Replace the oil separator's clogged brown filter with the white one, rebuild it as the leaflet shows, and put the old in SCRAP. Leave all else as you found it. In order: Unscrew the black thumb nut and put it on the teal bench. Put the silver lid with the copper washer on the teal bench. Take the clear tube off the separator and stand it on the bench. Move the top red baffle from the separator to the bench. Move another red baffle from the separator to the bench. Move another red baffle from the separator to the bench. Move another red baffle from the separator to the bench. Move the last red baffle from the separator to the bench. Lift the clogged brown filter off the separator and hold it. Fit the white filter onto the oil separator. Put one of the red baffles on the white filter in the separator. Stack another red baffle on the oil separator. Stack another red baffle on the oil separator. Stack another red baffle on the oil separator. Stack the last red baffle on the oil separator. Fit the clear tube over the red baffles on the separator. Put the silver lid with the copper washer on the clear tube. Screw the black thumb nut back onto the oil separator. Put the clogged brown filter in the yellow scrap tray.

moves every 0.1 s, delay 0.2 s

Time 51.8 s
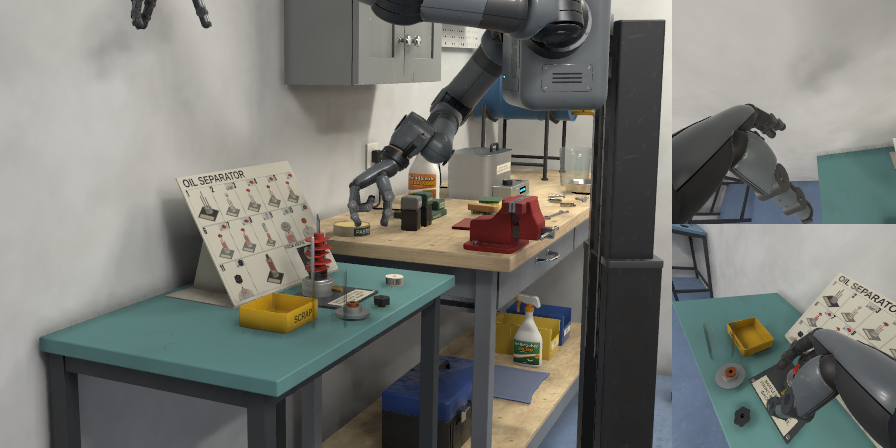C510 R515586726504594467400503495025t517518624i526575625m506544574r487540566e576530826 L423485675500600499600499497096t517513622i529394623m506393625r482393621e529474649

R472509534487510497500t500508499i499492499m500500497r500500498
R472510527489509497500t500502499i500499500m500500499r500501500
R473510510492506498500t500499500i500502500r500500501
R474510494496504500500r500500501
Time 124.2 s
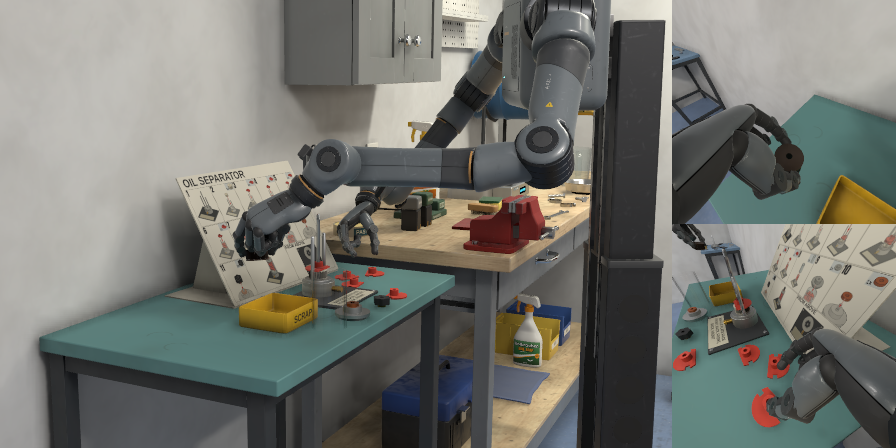C510 R515617792529580447407511465025t517518624i526575625m506544575r487540567e591521839 L463586646479586546586494550021t517479623i526428625m506455563r486457556e587541624

hold
hold
hold
hold
hold
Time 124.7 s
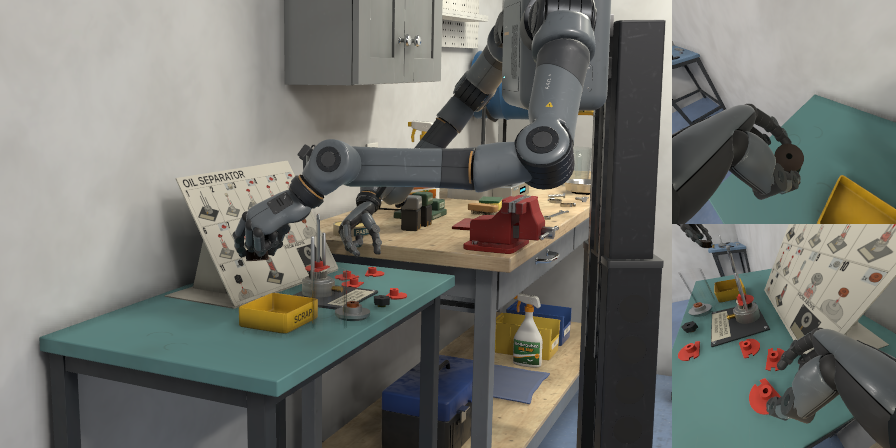C510 R516617794531580448408511463025t517518624i526575625m506544575r487540567e591520839 L463586646479586546586494550021t517479623i526428625m506455563r486457556e587541624

R502500499
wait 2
R502501500
hold
R505505496t500506500i499495500
R509512489500502500500
R511517487500503500500t500506500i499495500
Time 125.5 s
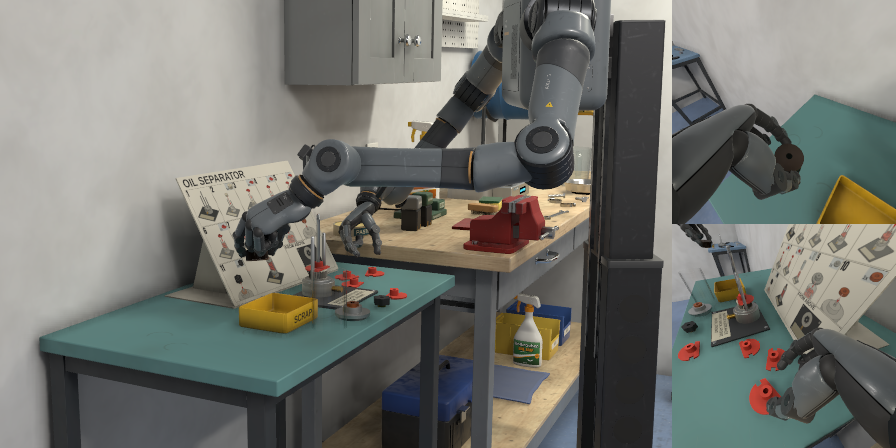C510 R516618794531580448408511463025t517518624i526575625m506544575r487540567e591521839 L463586646479586546586494550021t517479623i526428625m506455563r486457556e587541624

R509519490t500505500i499495500
R505515495500501501500t500505500i499495500
R503509499500501500500t500505500i499495500
R502504500t500505500i499495500
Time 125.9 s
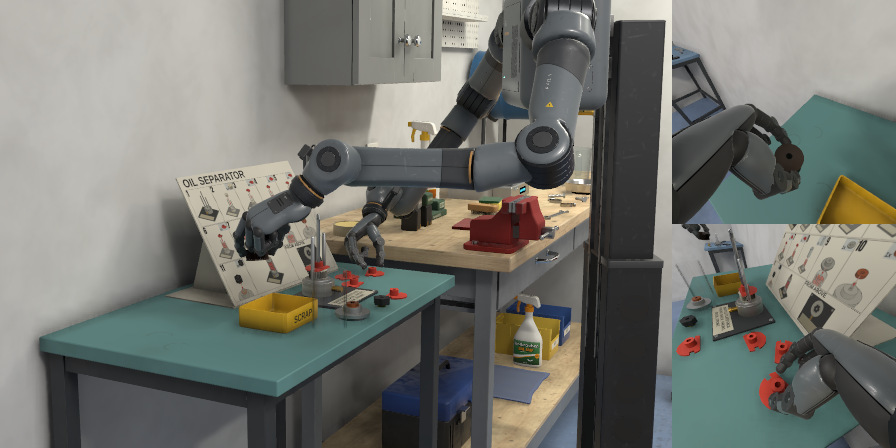C510 R519625789529580447407511465015t517525624i525568625m506544575r487540567e593525837 L463586646479586546586494550021t517479623i526428625m506455563r486457556e587541624

Rt500506500i499495500
Rt500506500i500494500
Rt500507499i500500499
Rt500506498i500494498m500500499
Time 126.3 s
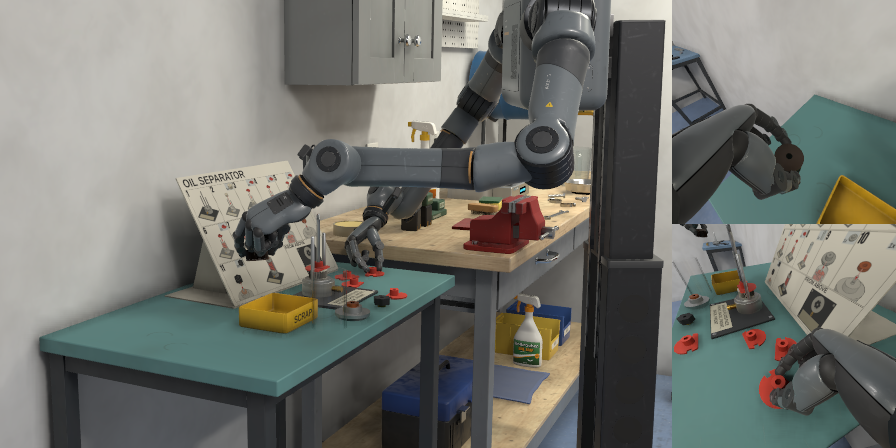C510 R519626789529580447407511466007t517530624i525563625m506544575r487540567e593527836 L463586646479586546586494550021t517479623i526428625m506455563r486457556e587541624

Rt500511496i499488496m500500497r500500497
Rt501511496i499484495
Rt501510497i499487496m500500497r500500497
R502496500t501511497i499487496m500500497r500500497
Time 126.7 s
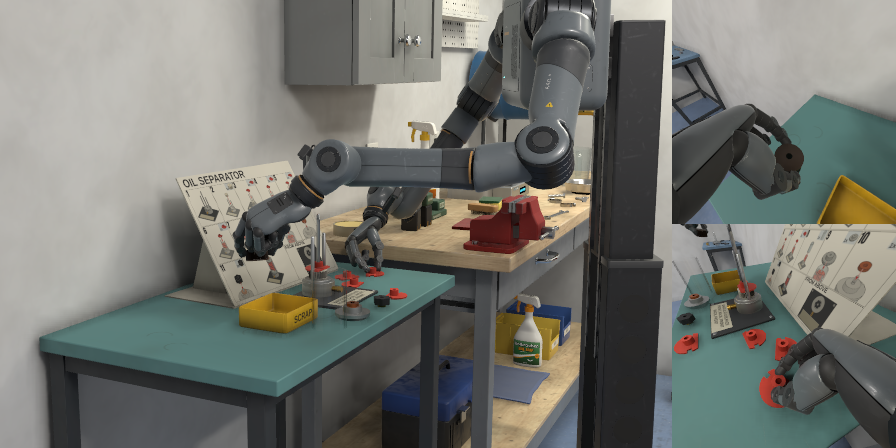C510 R520626789529580447407511466004t517532624i525562625m506544573r487540565e593527836 L463586646479586546586494550021t517479623i526428625m506455563r486457556e587541624

R502487500t502513496i499486495m500500497r500500497
R500476499500501501500t503509498i499491497m500500497r500500497
R498466495500503500500t503506499i499494498m500500497r500500497
R493463487500506500500i499493498m500500497
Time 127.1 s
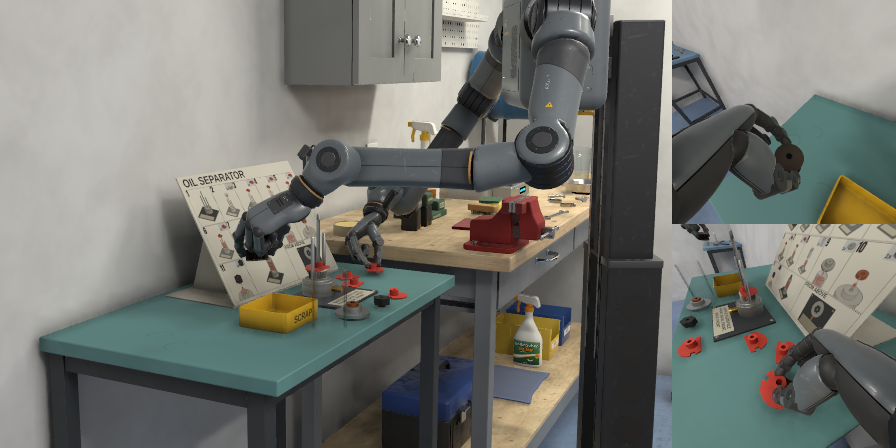C510 R520622789529580447407511466004t515533623i525561625m506544570r487540561e593524837 L463586646479586546586494550021t517479623i526428625m506455563r486457556e587541624

R486465477500509500500t503508498i499491497m500500497r500501498
R482468470499512500500t503510497i499490496m500500497r500501498
R479470468499513500500t503512497i499488496
R480470468500514500500t504513496i499487495m500501498r500501499
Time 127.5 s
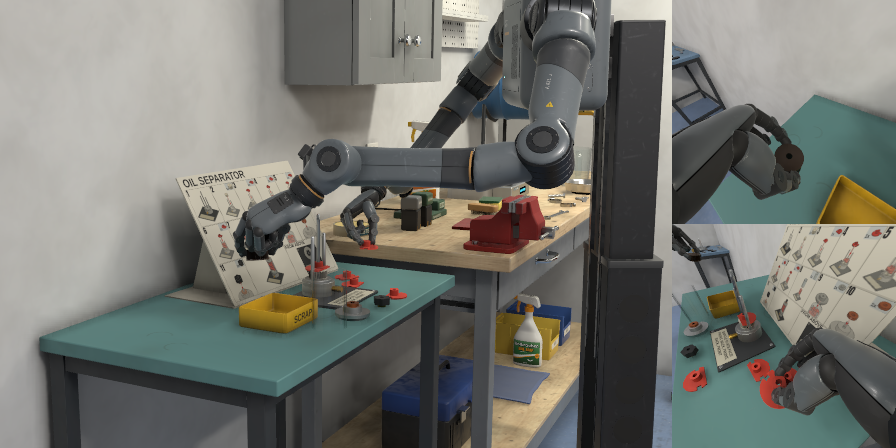C510 R514606782523580445403511477005t516532624i525561625m506544566r487541559e594514843 L463586646479586546586494550021t517479623i526428625m506455563r486457556e587541624

R479469467500514500500t504514496i499486495r500501499
R480470468499513500500
R480470468499513500500r500501499e458475489
R480473470500512500500e462481486
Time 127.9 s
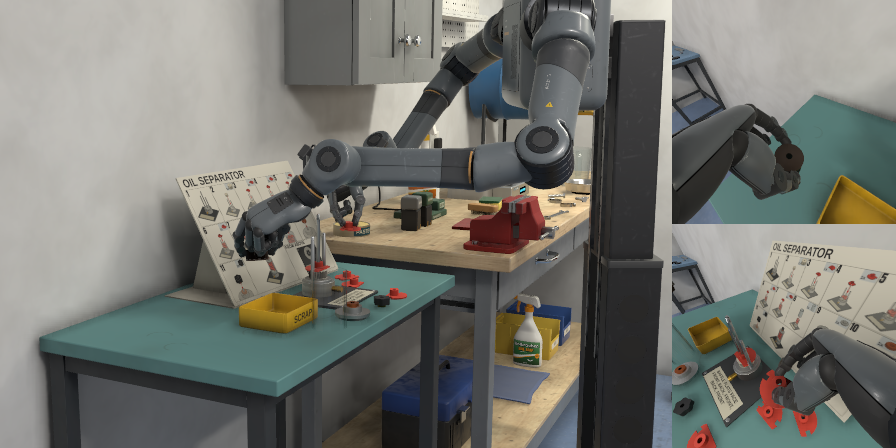C510 R503593767510580441401511498004t516532623i525561625m506545564r487542557e583504844 L463586646479586546586494550021t517479623i526428625m506455563r486457556e587541624

R482477470501509500500e464488483
R485482475501505500500t504511497i499488496
R489489481t504510497i499489496
R494495489500501500500t503506499i499493498
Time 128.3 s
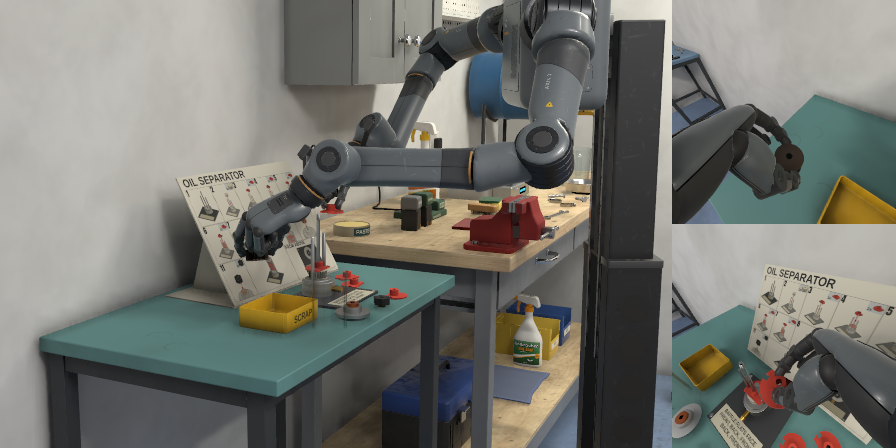C510 R494581753501580440402511513004t516532623i525561625m506545564r486543556e569495840 L463586646479586546586494550021t517479623i526428625m506455563r486457556e587541624

R498498496r500500501
Rm500499501
Rt503507498i499493498
hold
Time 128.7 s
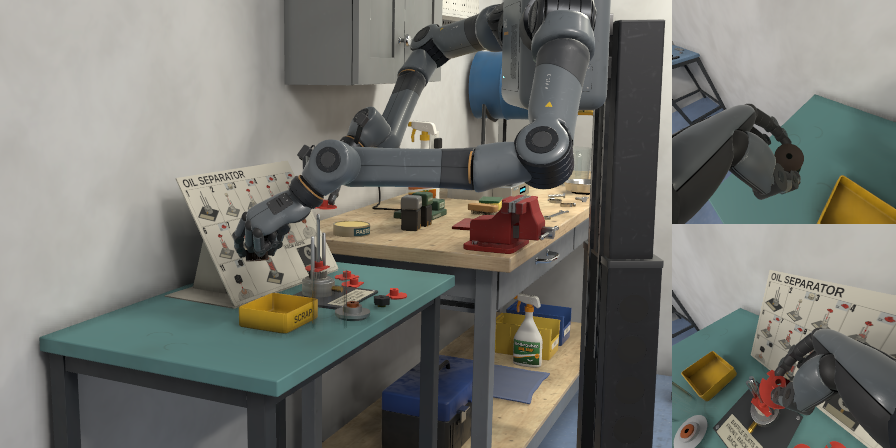C510 R491579749500580440402511515005t517531624i525561625m506545564r486543557e564493837 L463586646479586546586494550021t517479623i526428625m506455563r486457556e587541624

R502501500
R501501499
R500501493
R499502486
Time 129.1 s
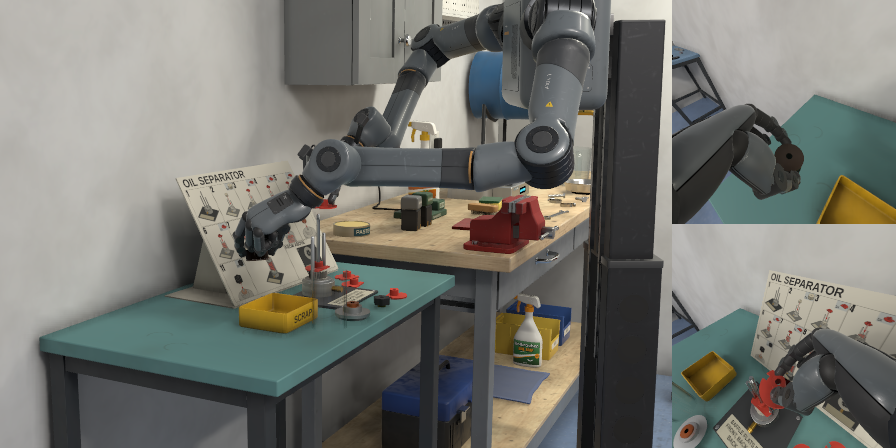C510 R491579749500580440402511515005t517532624i525562625m506544564r486543557e564493837 L463586646479586546586494550021t517479623i526428625m506455563r486457556e587541624

R498502479
R497502476
R497502479
R498502484e483503484
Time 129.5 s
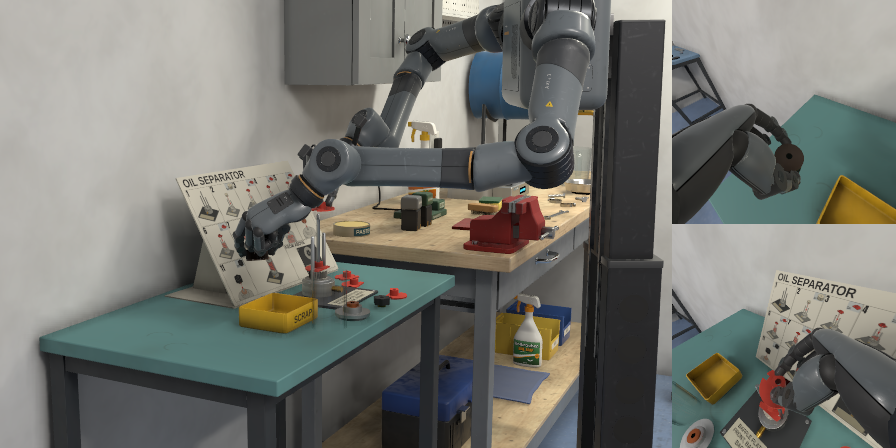C510 R489579742500580440402511515005t517532624i525562625m506544564r486543557e560495834 L463586646479586546586494550021t517479623i526428625m506455563r486457556e587541624

R500502492
R501502498
R502502501
R502503501
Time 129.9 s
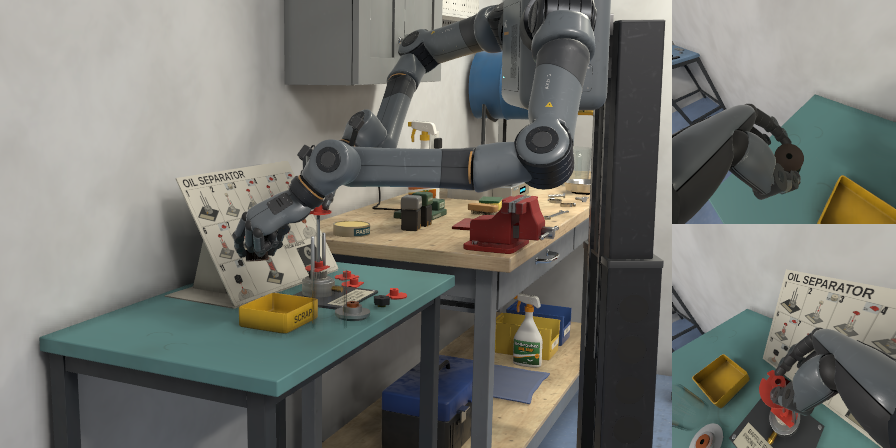C510 R488580737500580440402511515005t517532624i525562625m506544564r486543557e555496830 L463586646479586546586494550021t517479623i526428625m506455563r486457556e587541624

R502505500
R502507500
hold
hold
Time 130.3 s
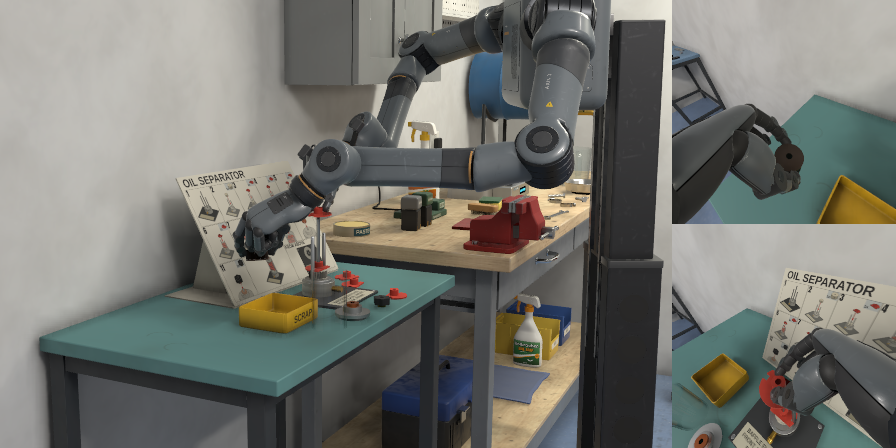C510 R488581737500580440402511515005t517532624i525562625m506544564r486543557e555497829 L463586646479586546586494550021t517479623i526428625m506455563r486457556e587541624

hold
R502507500
R501512500499500499500
R502509500t501506499m500500501r500499501
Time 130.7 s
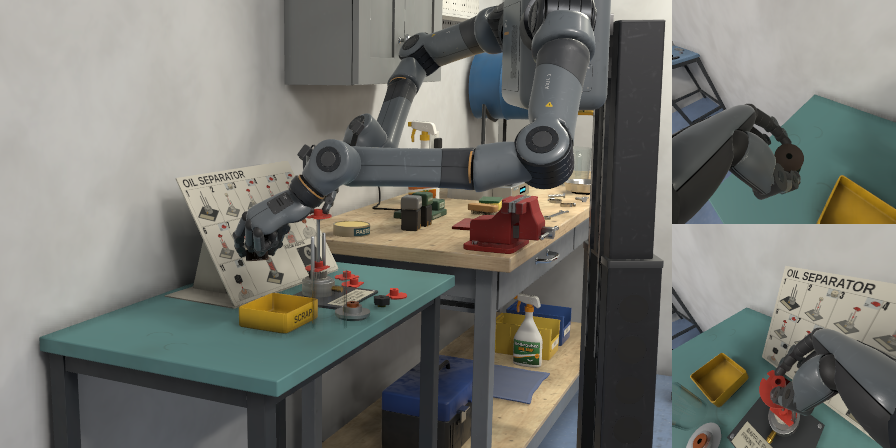C510 R488582737500580440402511515005t517532624i525562625m506544564r486543557e555498829 L463586646479586546586494550021t517479623i526428625m506455563r486457556e587541624

hold
hold
hold
hold
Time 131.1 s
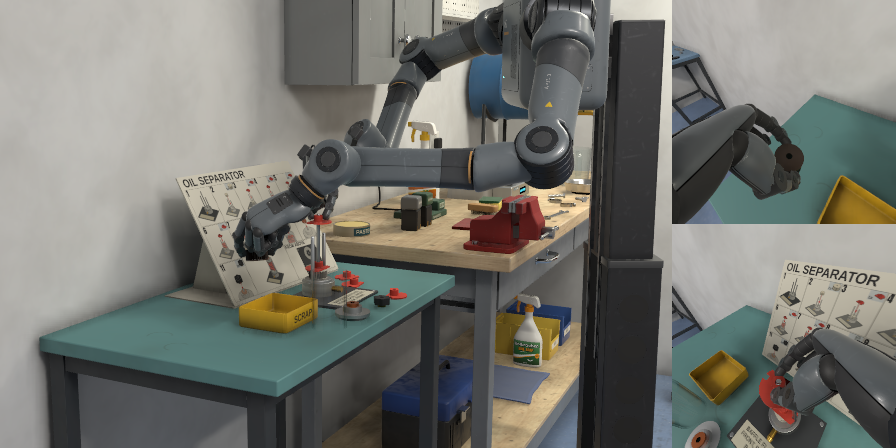C510 R488585737501579439402512515005t517531624i525561625m506544565r487542558e556501829 L463586646479586546586494550021t517479623i526428625m506455563r486457556e587541624

R501509500
R501519500500499500500
R501525500
R501528500e497521487
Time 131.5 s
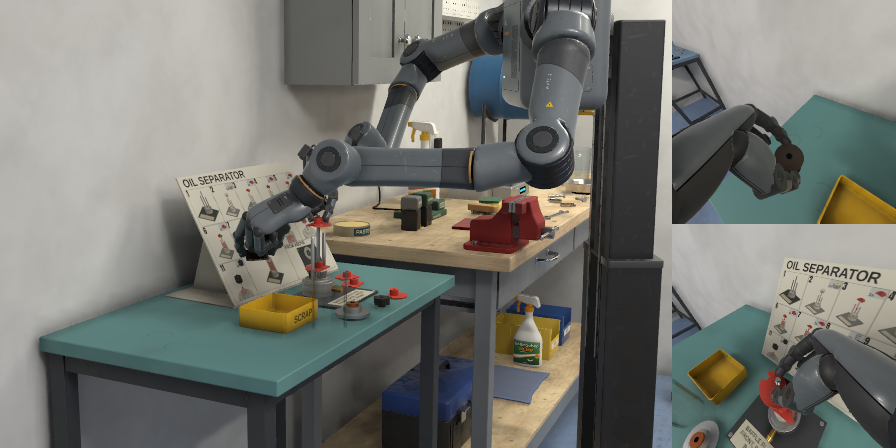C510 R488588737501579439402512515005t517531624i525561625m506544565r487542558e556502828 L463586646479586546586494550021t517479623i526428625m506455563r486457556e587541624

R502532501
R502533500
R501527500
R501518500
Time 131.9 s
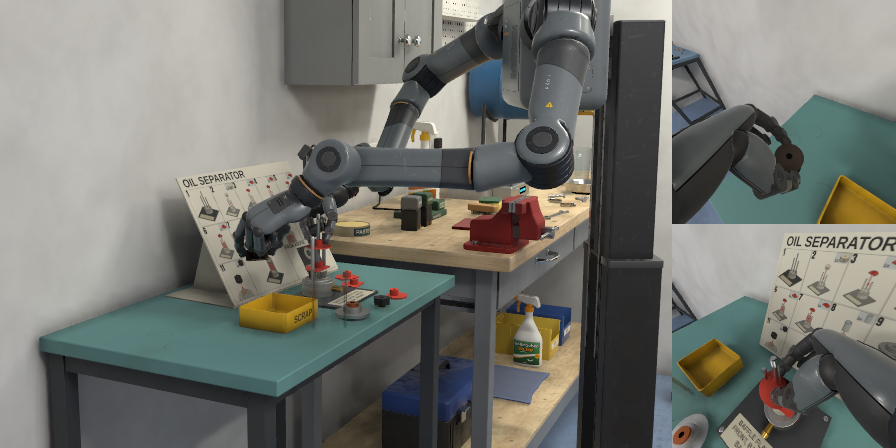C510 R488601737501579439402512514005t517531624i525561625m506544565r487542558e557512825 L463586646479586546586494550021t517479623i526428625m506455563r486457556e587542624

R502509501
hold
hold
R502502500t501504499i500497499
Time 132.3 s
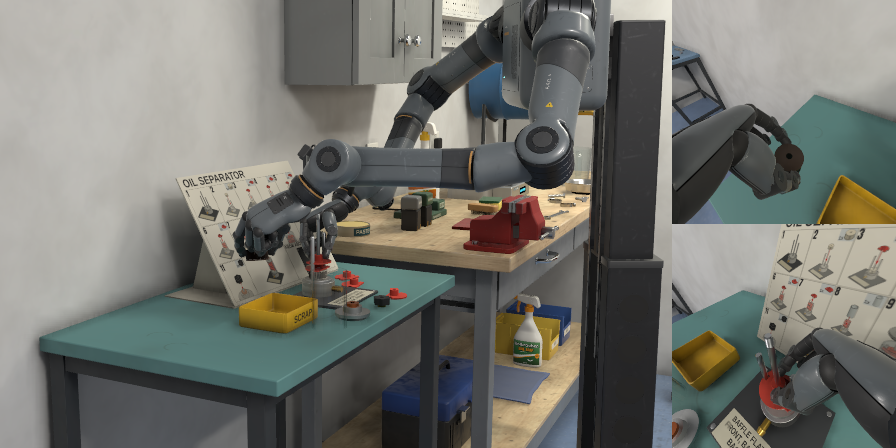C510 R488607737501579439402512514005t517531624i525561625m506544565r487542558e560519823 L463586646479586546586494550021t517479623i526428625m506455563r486457556e587541624

Rt499500500i500499500
R502502500t500499500i500501500
R502502501t500498500i500502500
R506500509t500498500i500502500
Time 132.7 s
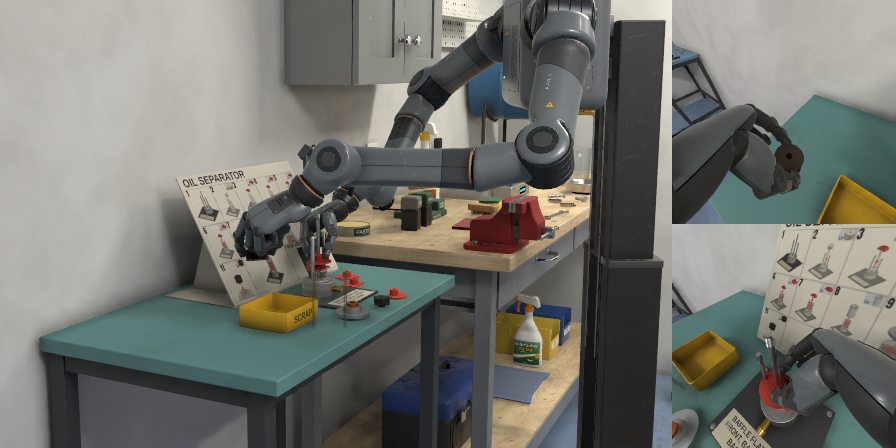C510 R488607737501579439402512514006t517530624i525562625m506544565r487542558e560519823 L463586646479586546586494550021t517479623i526428625m506455563r486457556e587541624

R511498519t499497500i500503500
R516498530500501500500t500492500i501508500m500500504r500499503
R520500538500502500500t500489500i501512500m500500506r500499505
R520506544500504501500i501509500m500499507r500499506
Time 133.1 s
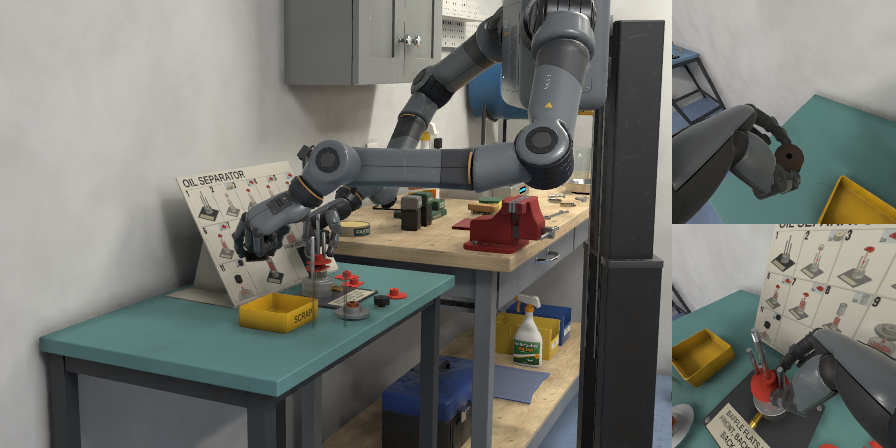C510 R490607742501579439402512514011t517528624i525565625m506544565r487542558e563519826 L462586646479586546586494550021t517479623i526428625m506455563r486457556e587542624

R519513547500506501500m500500505r500499505
R518516547500508501500m500500504r500499504
R517517547500508500500
R517516545500507500500r500500501
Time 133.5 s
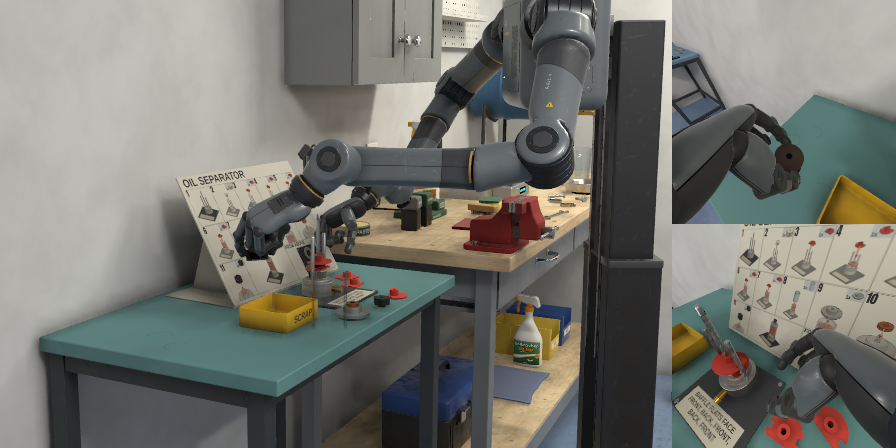C510 R498610762496580440403511521025t517518624i526575625m506544573r487540565e579519835 L463586646479586546586494550021t517479623i526428625m506455563r486457556e587541624

R516515542500507501500
R513512532500506501500
R509509521500504500500
R505504510
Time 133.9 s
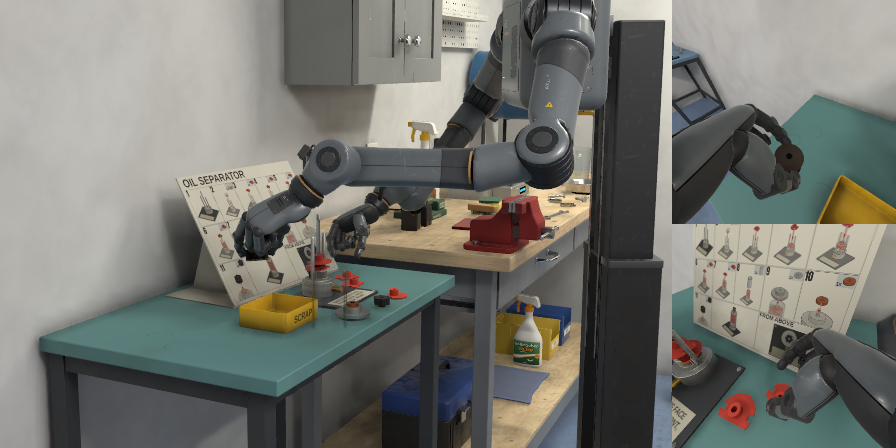C510 R505616781489580441406511532026t517517624i526575625m506544575r487540566e597525838 L463586646479586546586494550021t517479623i526428625m506455563r486457556e587541624

R502502503
hold
hold
R501508490500503501500t500504500i500496500
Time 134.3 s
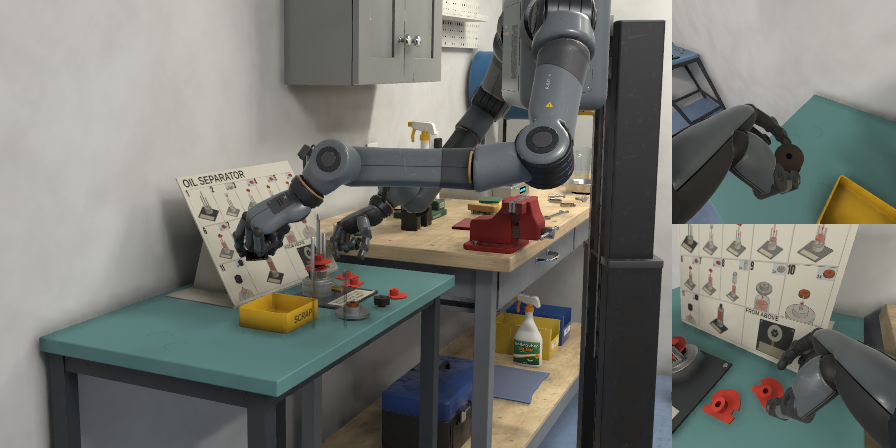C510 R506617785488580441407511534026t517517624i526575625m506544575r487540566e603526837 L463586646479586546586494550021t517479623i526428625m506455563r486457556e587541624

R501516482500505501500t500507500i499494500
R501520485500504500500
R500519492t500506500i499494500
R501513496t500506500i499494500
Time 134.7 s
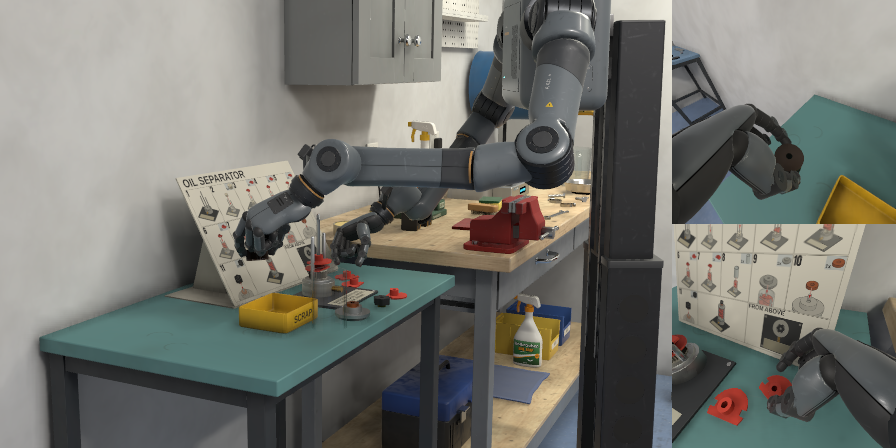C510 R506622780485580442408511538019t517522624i526571625m506544575r487540566e603531834 L463586646479586546586494550021t517479623i526428625m506455563r486457556e587542624

R502506499t500505500i499494500
Rt500505500i499494500
Rt500506499i499493499
R502501500t500506499i499493499
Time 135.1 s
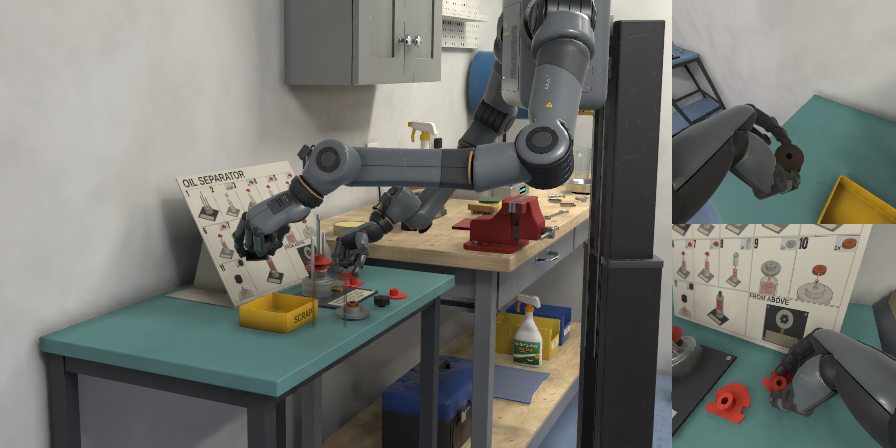C510 R505626779485580442408511539010t517528624i525564625m506544575r487540566e603536830 L463586646479586546586494550021t517479623i526428625m506455563r486457556e587541624

Rt501504499i500496499
Rt501509498i499491497m500500498r500500498
Rt502514496i499486495m500500497r500500497
Rt502515495i499485494
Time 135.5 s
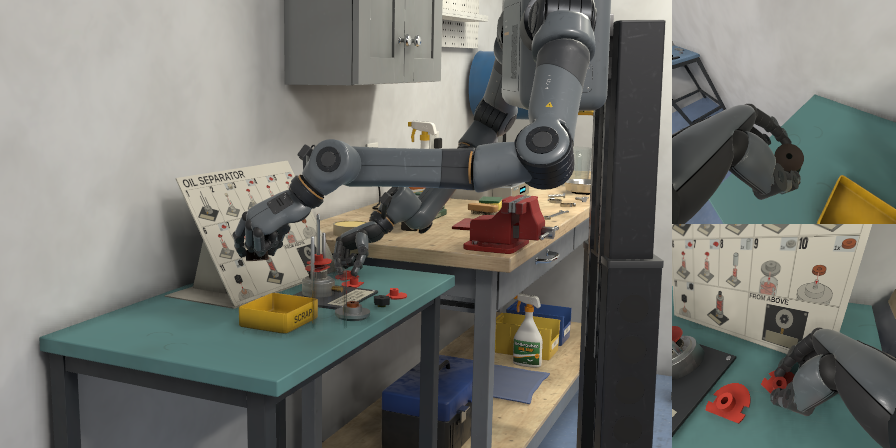C510 R505626779485580442408511539006t516530624i525561625m506544575r487540566e603536830 L463586646479586546586494550021t517479623i526428625m506455563r486457556e587541624

R502500500t503516495i499485494m500500497r500500497
R502492500m500500497r500500497
R501482499m500500497
R500470497m500500497r500500497
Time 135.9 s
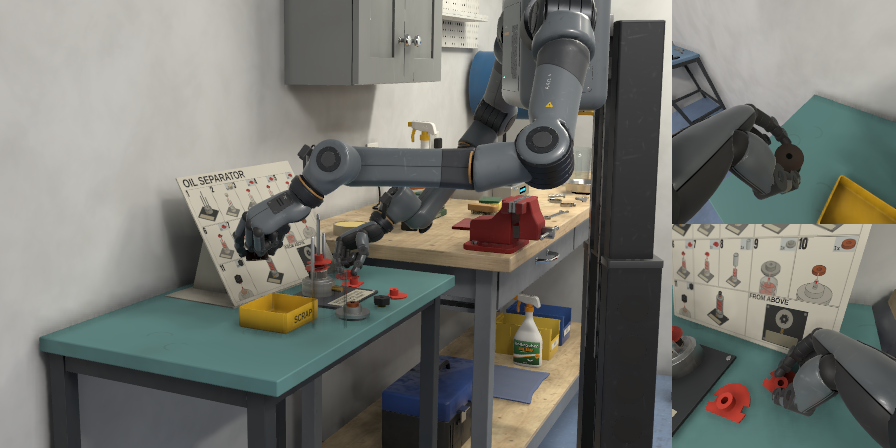C510 R505626779485580442408511539004t515532623i525560625m506544571r487540563e603536830 L463586646479586546586494550021t517479623i526428625m506455563r486457556e587541624

R498463493500498500500
R494461485500495500500m500500497r500501497
R491461477500492500500e459467510
R489462473500491500500m500500497
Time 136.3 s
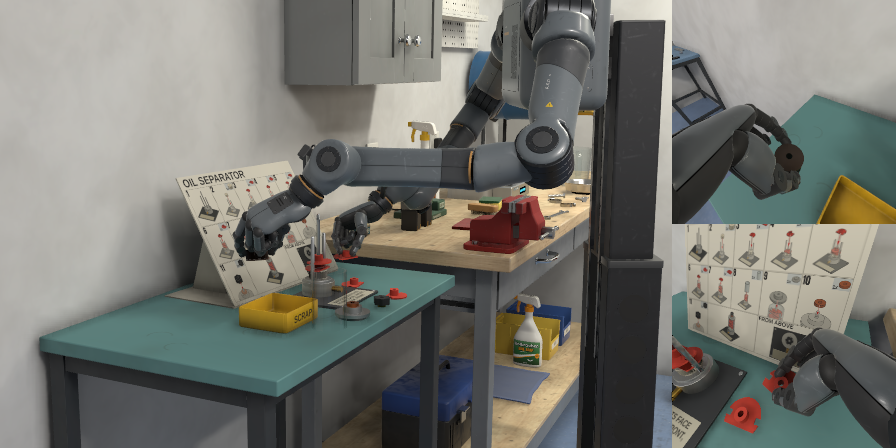C510 R504611776486580442408510537004t515532623i525560625m506544568r487540559e599525838 L463586646479586546586494550021t517479623i526428625m506455563r486457556e587541624

R488462473500491500500r500501499
R488461471500491500500
R489463472500491500500t505515496m500501499r500501499
R489468472500493499500
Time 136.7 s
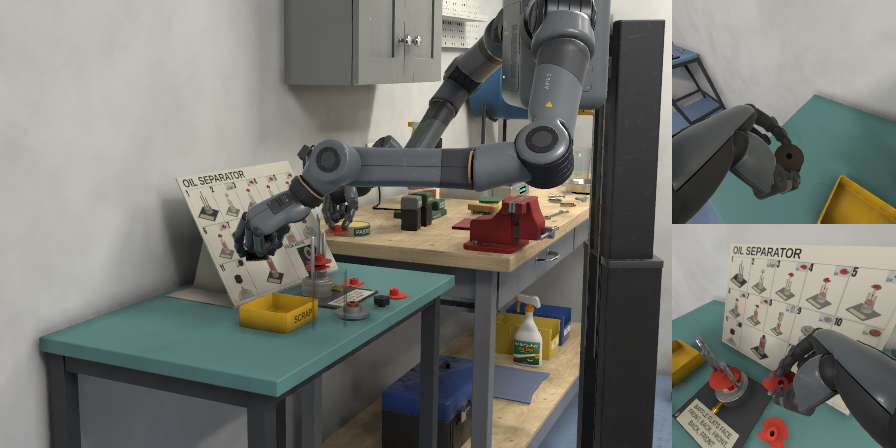C510 R498594764493580440404510525004t515532623i525560625m506544565r487541557e585511842 L463586646479586546586494550021t517479623i526428625m506455563r486457556e587541624

R488474472500495500500
R490483477500497500500
R494491483t504513497i499487496r500501500e476494488
R498496491t503509498i499492498m500500499
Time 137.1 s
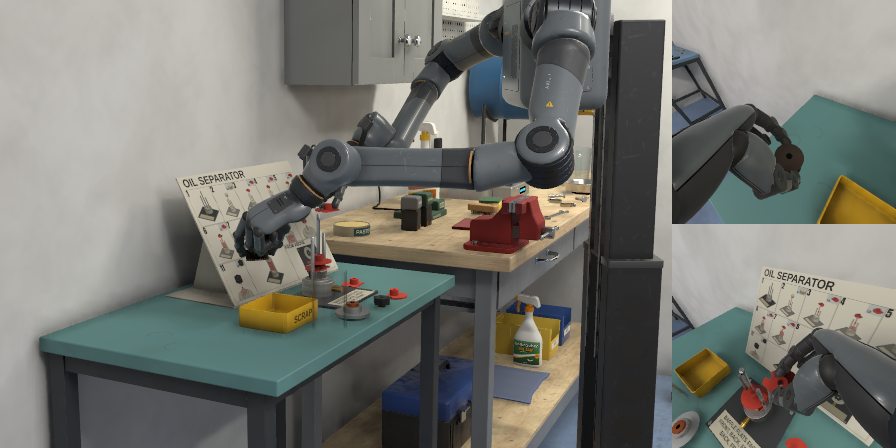C510 R492581752499580440402510516004t516531623i525560625m506545564r487542557e573502840 L463586646479586546586494550021t517479623i526428625m506455563r486457556e587541624

Rt503507498i499493498m500500501
hold
Rr500499501
hold
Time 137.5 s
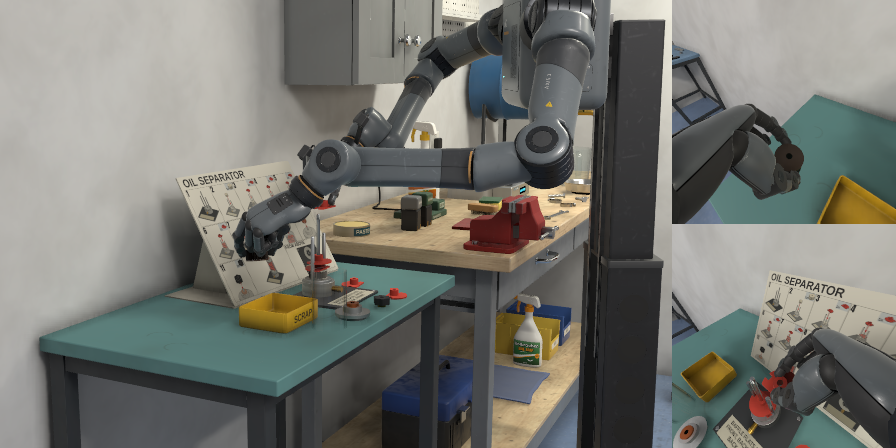C510 R491579749499580440402511515006t517531624i525560625m506545564r486543557e568500838 L463586646479586546586494550021t517479623i526428625m506455563r486457556e587541624

hold
R500501493
R498501485
R497501479
R497502476
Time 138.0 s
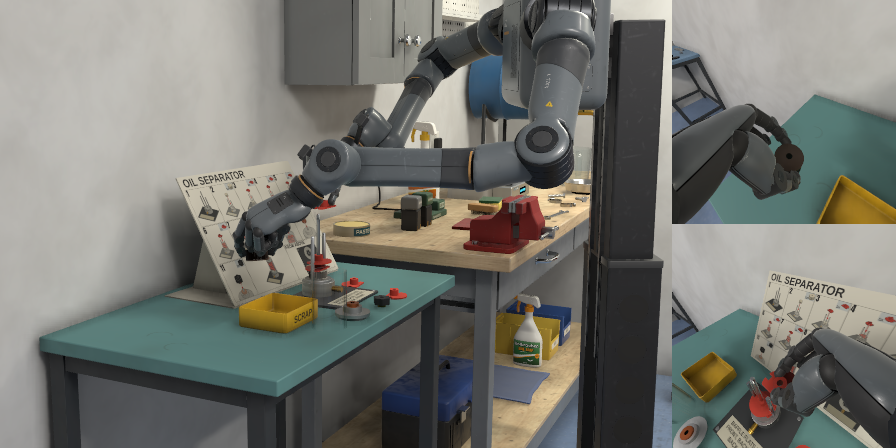C510 R490579748499580440402511515006t517530624i525560625m506545565r487542558e568501838 L463586646479586546586494550021t517479623i526428625m506455563r486457556e587541624

R497502479
R497501484
R499501491
R502502498
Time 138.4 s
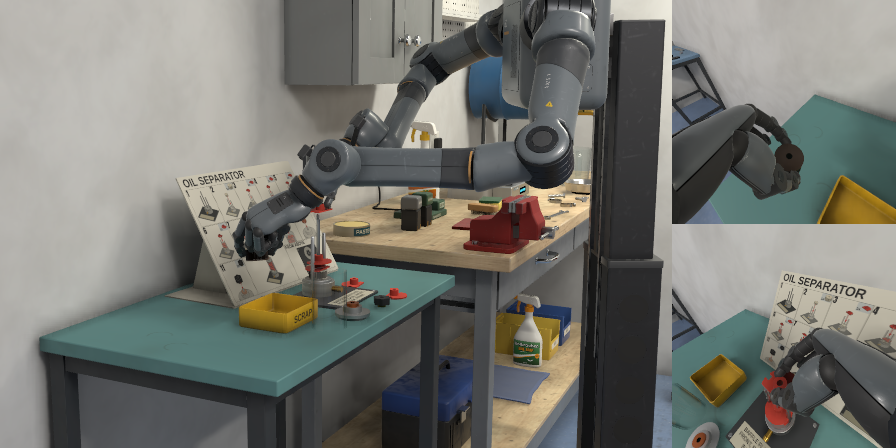C510 R488579738500580440402511515006t517530624i525560625m506545565r487542558e562504833 L463586646479586546586494550021t517479623i526428625m506455563r486457556e587541624

R502503501
R502504501
R502505500
R502506500
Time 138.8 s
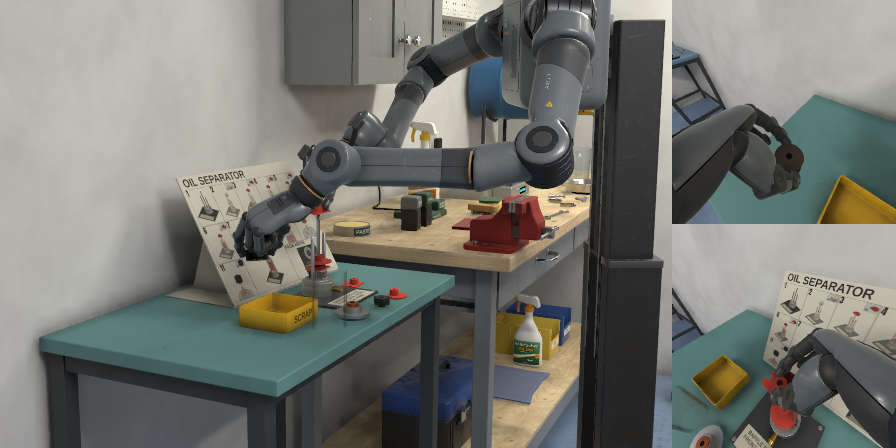C510 R487580736499580440402511515006t517530624i525560625m506545565r487542558e561506831 L463586646479586546586494550021t517479623i526428625m506455563r486457556e587541624

R502505500
hold
hold
Lt501488498i499513497
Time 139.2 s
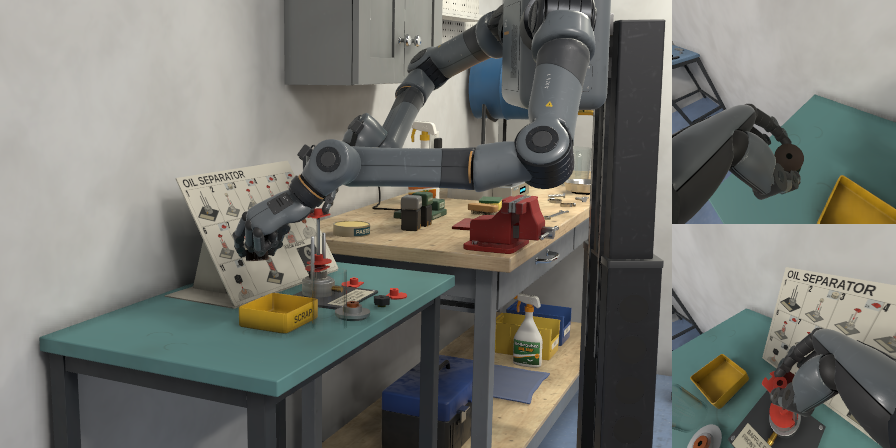C510 R487582736499580440402511515006t517530624i525560625m506545565r487542558e561507831 L463586646479586546586494550021t517479623i526428625m506455563r486457556e587541624

hold
hold
R502507500500500501500
R502512500500500502500t501508498e496509493
